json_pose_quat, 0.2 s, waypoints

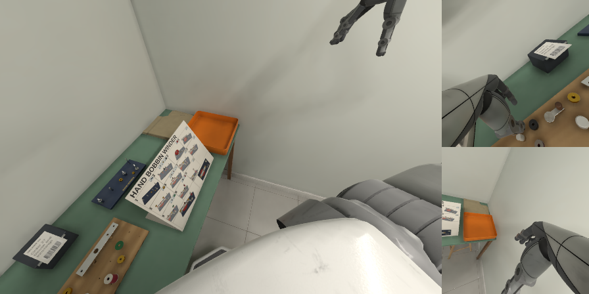R 383 -583 616, 0 0 -100, 100 0 0, 104, tips 9 -10 133, 25 112 135, 7 113 135, -11 113 131. L 238 571 96, 2 -2 -100, -76 -65 0, 24, tips 14 -23 134, 16 -79 135, 7 -47 80, -11 -44 71. Base. Camera 120 -36 736, 59 -29 -75, -45 -90 0
{"right": {"position": [0.383, -0.583, 0.616], "rotation": [0.001, -0.707, -0.707, 0.000], "gripper": 0.104, "thumb": [0.009, -0.010, 0.133], "index": [0.025, 0.112, 0.135], "middle": [0.007, 0.113, 0.135], "ring": [-0.011, 0.113, 0.131]}, "left": {"position": [0.238, 0.571, 0.096], "rotation": [0.005, 0.909, -0.418, 0.012], "gripper": 0.024, "thumb": [0.014, -0.023, 0.134], "index": [0.016, -0.079, 0.135], "middle": [0.007, -0.047, 0.080], "ring": [-0.011, -0.044, 0.071]}, "base": [0.000, 0.000, 0.000]}

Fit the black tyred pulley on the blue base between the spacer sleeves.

{"right": {"position": [0.383, -0.583, 0.615]}, "left": {"position": [0.197, 0.602, 0.086], "rotation": [0.003, 0.911, -0.413, 0.009]}}
